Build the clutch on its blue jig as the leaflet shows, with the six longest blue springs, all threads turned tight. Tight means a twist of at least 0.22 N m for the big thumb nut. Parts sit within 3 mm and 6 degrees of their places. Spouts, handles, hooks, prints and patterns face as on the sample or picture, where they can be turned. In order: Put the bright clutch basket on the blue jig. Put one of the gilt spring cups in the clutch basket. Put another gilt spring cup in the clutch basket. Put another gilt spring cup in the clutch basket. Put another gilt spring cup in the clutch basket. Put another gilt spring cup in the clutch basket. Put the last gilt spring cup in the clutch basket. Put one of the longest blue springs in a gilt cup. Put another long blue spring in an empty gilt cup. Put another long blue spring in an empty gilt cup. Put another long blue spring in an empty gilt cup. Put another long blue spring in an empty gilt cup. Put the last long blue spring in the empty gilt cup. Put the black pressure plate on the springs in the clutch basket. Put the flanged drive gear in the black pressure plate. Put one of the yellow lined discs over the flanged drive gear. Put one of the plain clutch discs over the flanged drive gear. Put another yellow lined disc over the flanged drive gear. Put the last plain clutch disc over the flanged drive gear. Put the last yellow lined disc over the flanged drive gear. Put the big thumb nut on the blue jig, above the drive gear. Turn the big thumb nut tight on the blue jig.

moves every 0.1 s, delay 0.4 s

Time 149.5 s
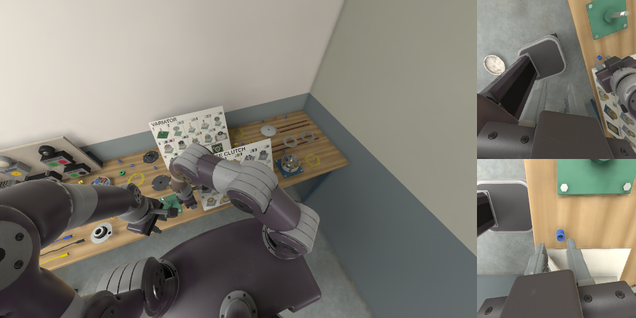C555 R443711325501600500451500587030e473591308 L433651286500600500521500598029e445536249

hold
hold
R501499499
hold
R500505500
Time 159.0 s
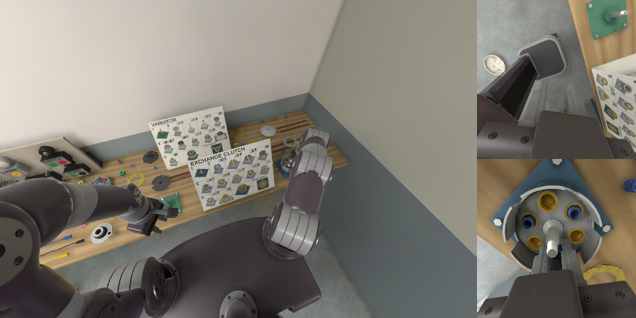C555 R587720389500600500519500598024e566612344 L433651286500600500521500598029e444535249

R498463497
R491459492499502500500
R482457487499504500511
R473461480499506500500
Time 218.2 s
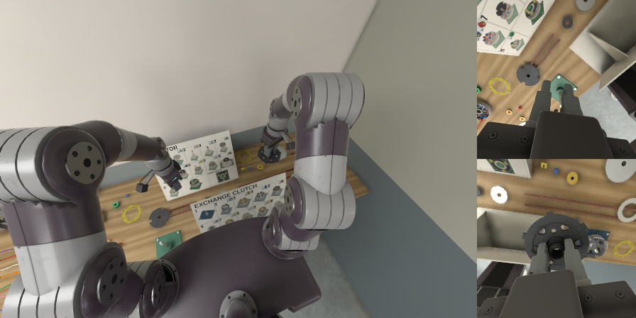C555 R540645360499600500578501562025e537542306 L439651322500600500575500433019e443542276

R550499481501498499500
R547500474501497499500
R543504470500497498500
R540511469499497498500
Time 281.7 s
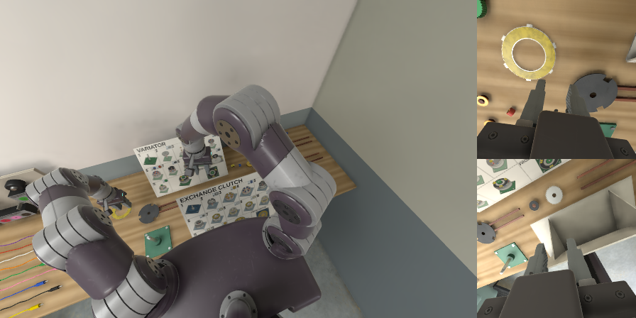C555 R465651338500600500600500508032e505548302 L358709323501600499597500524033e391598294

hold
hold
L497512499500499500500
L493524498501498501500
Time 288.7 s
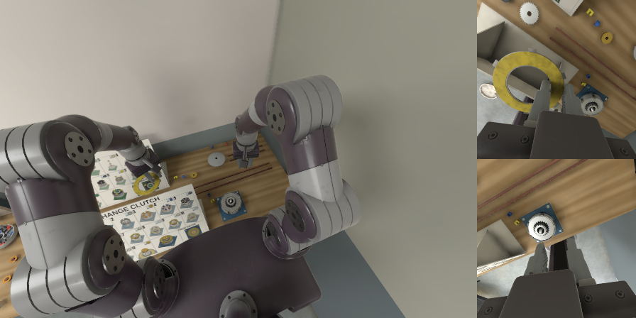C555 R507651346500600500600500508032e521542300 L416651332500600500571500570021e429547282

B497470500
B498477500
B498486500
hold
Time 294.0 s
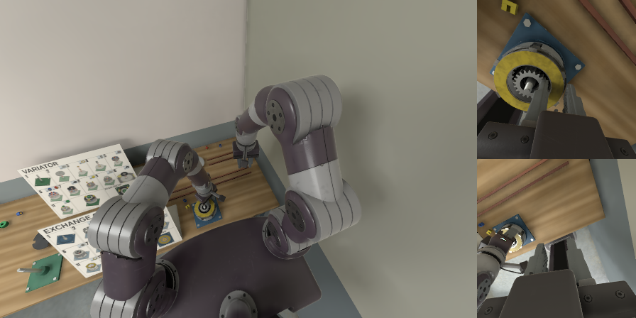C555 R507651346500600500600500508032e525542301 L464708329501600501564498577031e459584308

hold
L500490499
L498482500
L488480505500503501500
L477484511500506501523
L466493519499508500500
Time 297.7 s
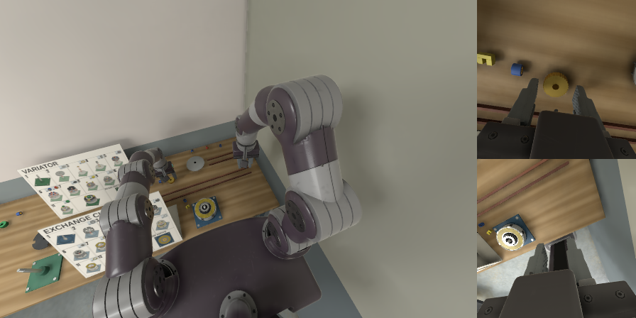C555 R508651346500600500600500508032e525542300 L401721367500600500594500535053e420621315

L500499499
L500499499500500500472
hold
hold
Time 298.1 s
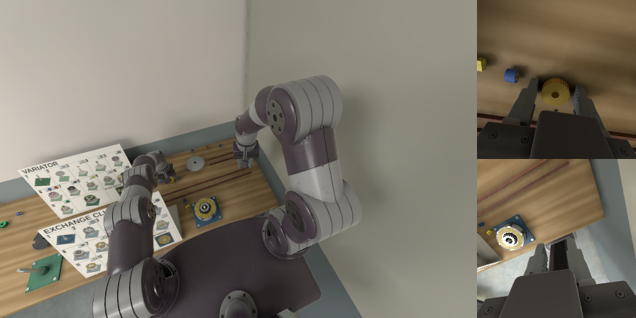C555 R508651346500600500600500508032e525542300 L401724367500600500594500535053e420624315

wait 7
L500490499
L501481498
L505473495500499500500
L512470490500498500500
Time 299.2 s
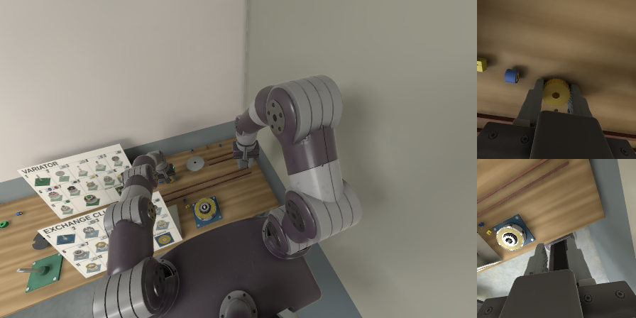C555 R508651346500600500600500508032e525542300 L401725367500600500594500535038e420624315

L522471482500497500500
L532475474499496499500
L537480470499495499500
L539484468499495500500
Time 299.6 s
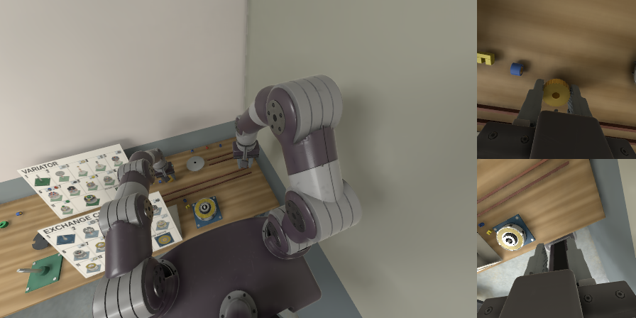C555 R508651346500600500600500508032e525542300 L402718366500600501593500536038e420615315

L539487468499495500500
L539488468499495499500
L539488468500496499500
L539488468500496500500
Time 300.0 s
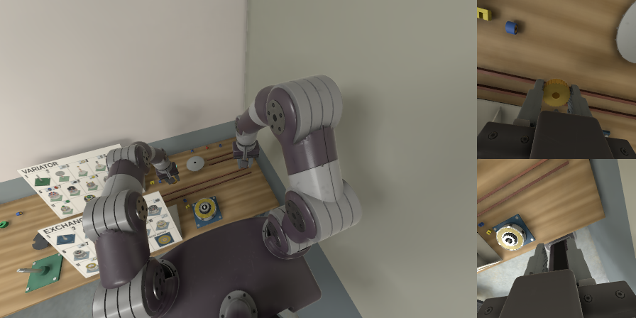C555 R508651346500600500600500508032e525542300 L414708357500600501591500541038e426596314

L539489468499495500500
L540489467499495499500
L540491467499495499500
L538495468500495499500
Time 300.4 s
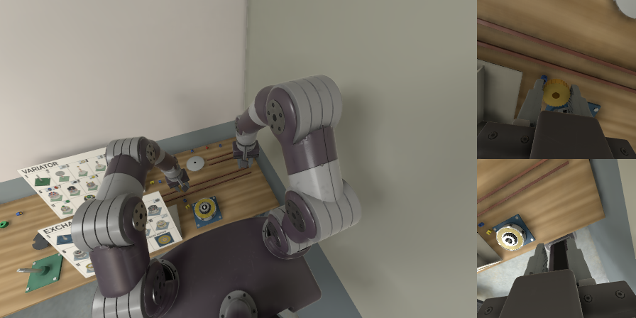C555 R508651346500600500600500508032e525542300 L431702343499600502588500548038e436583310

L531503474500496499500
L522510481499497500500
L512509489
hold
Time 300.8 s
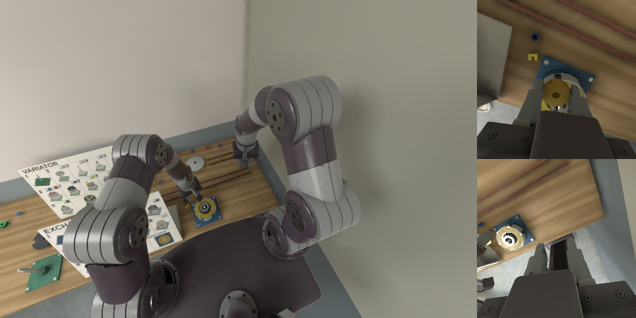C555 R507651346500600500600500508032e525542301 L450698328499600501584500555038e451574303

hold
hold
hold
hold
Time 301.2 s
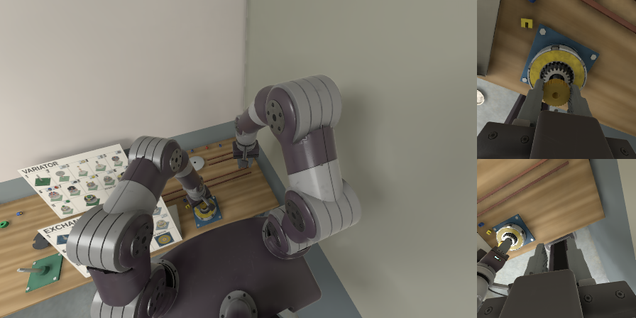C555 R507651346500600500600500508032e524542301 L458701321499600501582500558038e456576303

L500502499
L500505499501500499500
L500504499
hold
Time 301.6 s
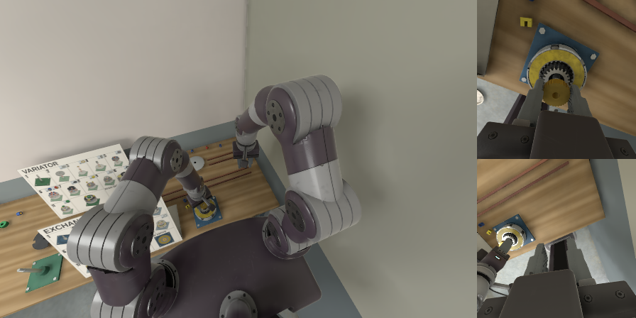C555 R507651346500600500600500508032e525542301 L458701321500600501581500558038e456576303

hold
hold
L500500499
L500502500
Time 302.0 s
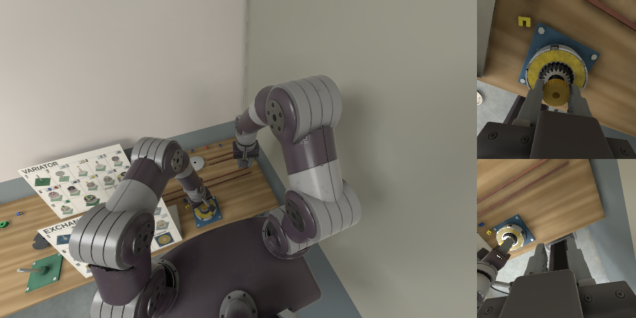C555 R507651346500600500600500508032e525542301 L458703321500600501581499558038e455578304

L500503500499500500500
L500503499
L500504499
L500504499
L500503499
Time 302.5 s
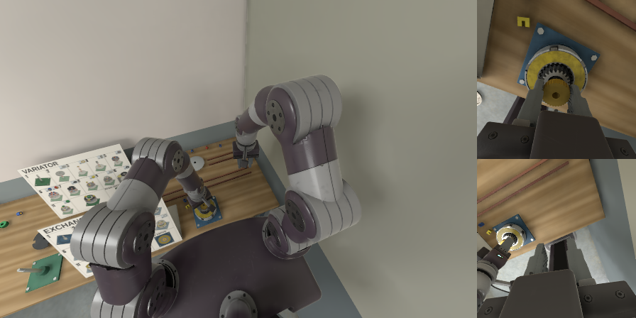C555 R507651346500600500600500508032e525542301 L458704322500600501581499558038e456578304

hold
L500499499
hold
hold
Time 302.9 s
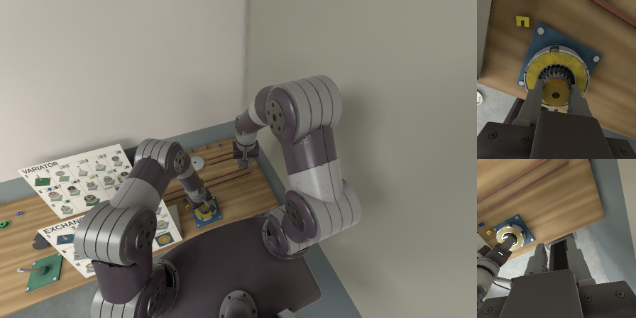C555 R507651346500600500600500508032e525542301 L458706321500600500581500558038e456580305

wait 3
L500499499501522500500
L500499500501545500500
L501499499500551500500
L501499499500552500500
L500499499500552499500
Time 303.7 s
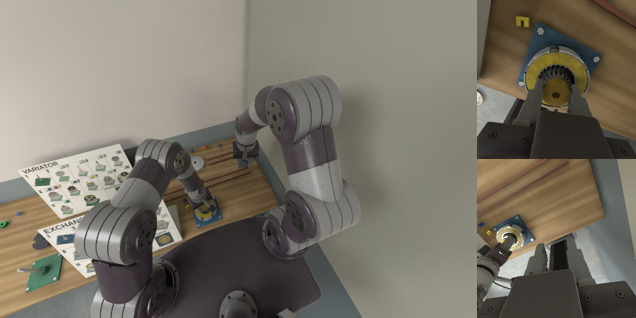C555 R507651346500600500600500508032e525542301 L458706321500600501589500546038e456581305

L500499499500552499500
L500499499501552500500
L500499499501553500500
L500499499500552500500
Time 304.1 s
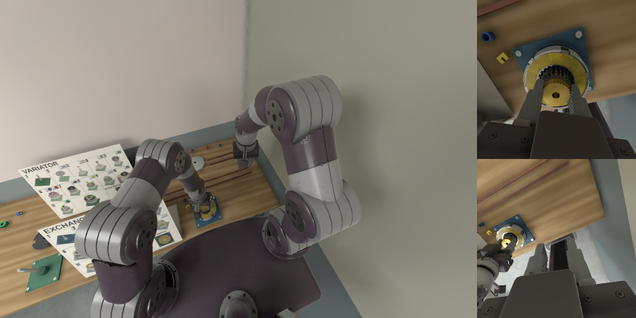C555 R507651346500600500600500508032e525542301 L458706321500600501598500478038e456581305

L500499499500552500500
L500499499500552500500
L500499499500553500500
L500499499500552500500
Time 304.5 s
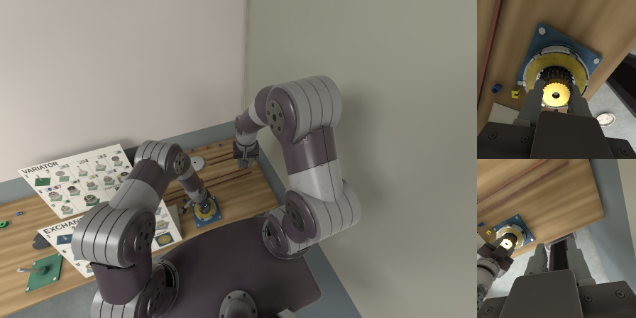C555 R507651346500600500600500508032e525542301 L458706321501600501553500415037e455581304

L500499499500553500500
L500499499500552500500
L500499499500552499500
L500499499500551499500
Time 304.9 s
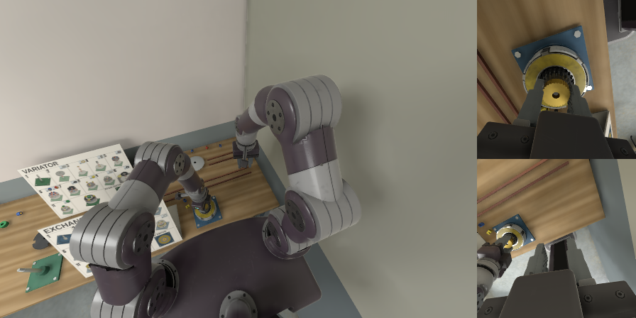C555 R507651346500600500600500508032e525542301 L458706321500600500476500403037e455581304

L499499500500549500500
L500499500501530500500
L500499499501510500500
hold
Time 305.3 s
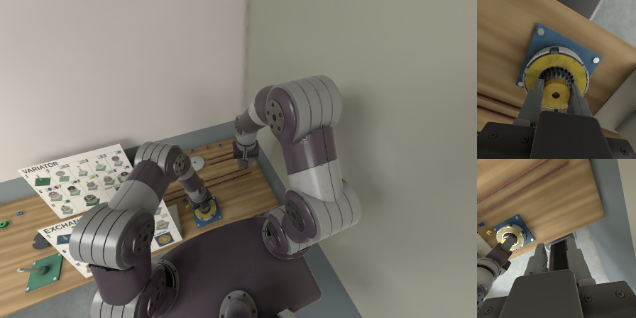C555 R507651346500600500600500508032e525542301 L458706321501600499414500450037e456581304

hold
L500499499500500500510
hold
hold
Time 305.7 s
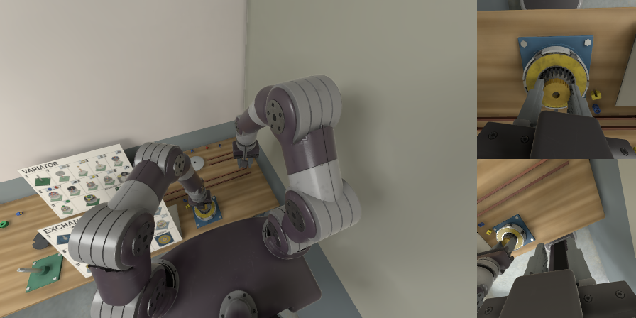C555 R507651346500600500600500508032e525542301 L458706321500600500401500485037e455582303

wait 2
L500500499501499500500
L500500500501495500500
L500499500501477500500
L499499499500457500500
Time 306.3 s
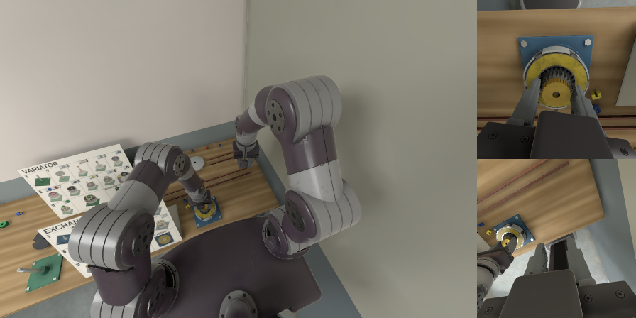C555 R507651346500600500600500508032e525542301 L458706321500600499401500485047e455581303

L499499498500448500500
L500499499500447500500
L500499499500447500500
Re500499500 L500500499500447500500e500501497
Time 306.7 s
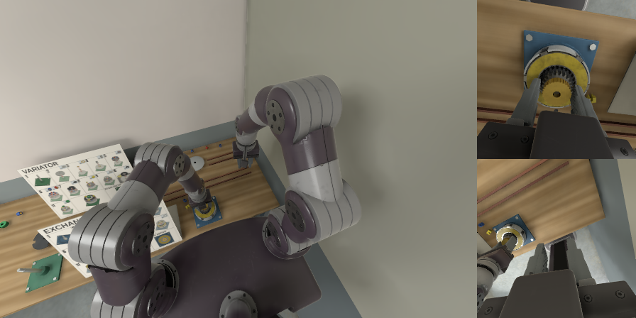C555 R507651346500600500600500508032e525542301 L458706321500600501408500461047e456581303

L500500499500448500500
L500499499500447500500
L500499499500446501500
L500499499500447500500
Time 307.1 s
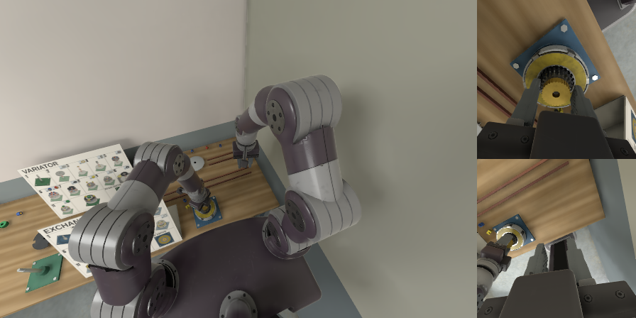C555 R507651346500600500600500508032e525542301 L458706321500600500465500406047e455581303

L500499499500447500500
L500499499500447500500
L500500499500447500500
L500500499500447500500
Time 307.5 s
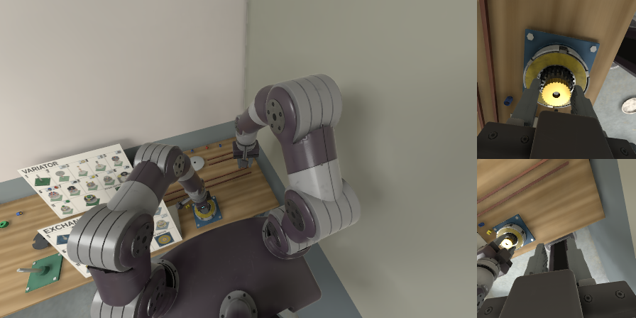C555 R507651346500600500600500508032e525542301 L458706321500600500544501410047e456581303

L500499499500447500500
L500499498500447500500
L499499499500447500500
L500499499500447500500
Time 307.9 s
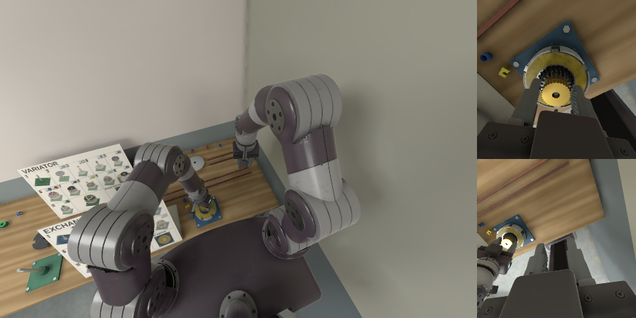C555 R507651346500600500600500508032e525542301 L458706321500600500596500471047e456581303

L500499499500447500500
L500500499500446500500
L500500499500447500500
L500499499500447500500
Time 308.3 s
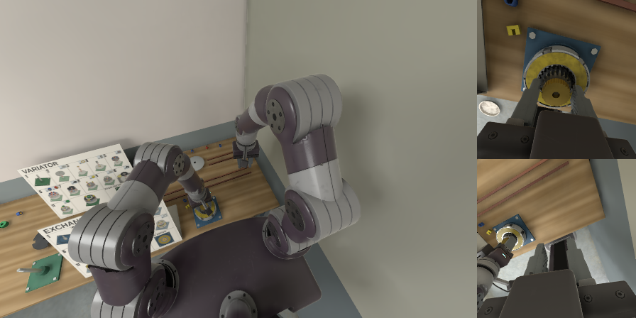C555 R507651346500600500600500508032e525542301 L458706321500600500587500549047e455581303

Re500499500 L500499499500448500500e500500497
L500499499500448500500
L500499499501448501500
L500500498500447501500
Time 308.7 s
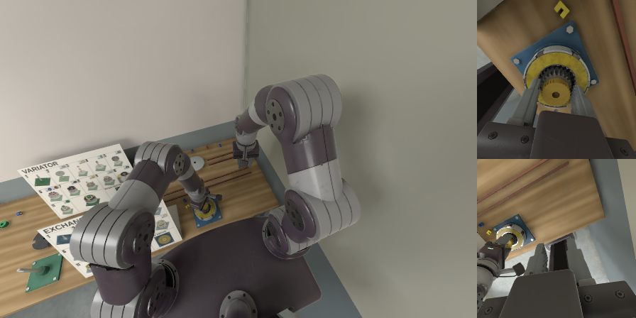C555 R507651346500600500600500508032e525542301 L458706321500600500523500597047e455581304

L500499500500447500500
L499499499500450500500
L500499498500470500500
L500499499500490500500
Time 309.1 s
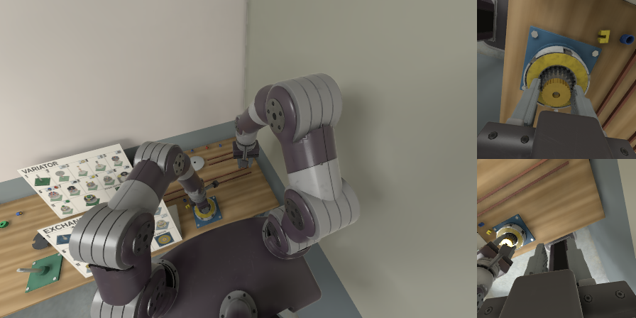C555 R507651346500600500600500508032e525542301 L458706321500600500446500584047e455581304

hold
L500500499500500500478
hold
hold
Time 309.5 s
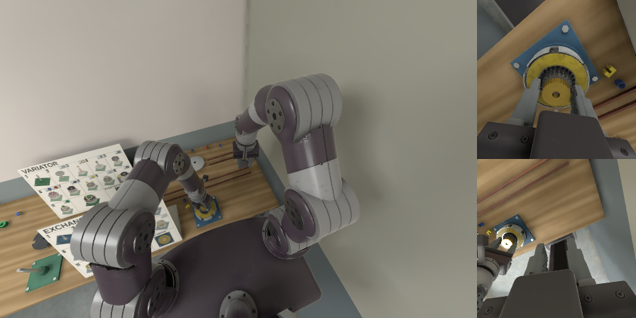C555 R507651346500600500600500508032e525542301 L458706321500600500409500541047e455581304

hold
L500499499501504500500
L500499499501523500500
L500499499500543500500
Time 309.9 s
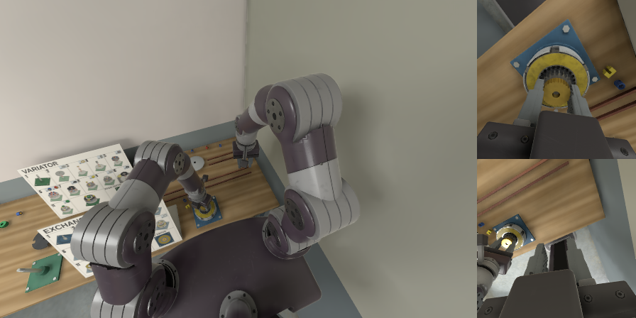C555 R507651346500600500600500508032e524542301 L458706321500600500408500540037e455581304

L500499499500552500500
L500499499500553500500
L500499499500553500500
L500499499500554500500
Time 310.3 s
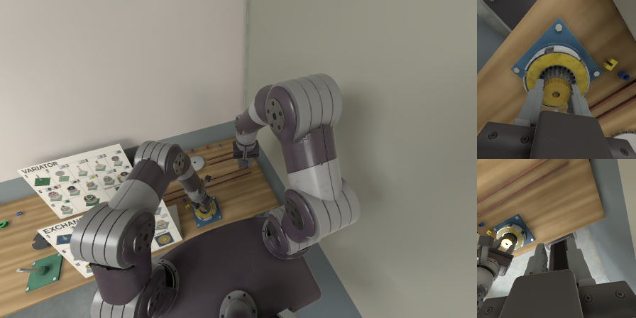C555 R507651346500600500600500508032e525542301 L458706321500600500421500561037e456581304

Re500499500 L500499499500554499500e499501497
L500499499500552499500
L500499499500552500500
L500499499500553500500
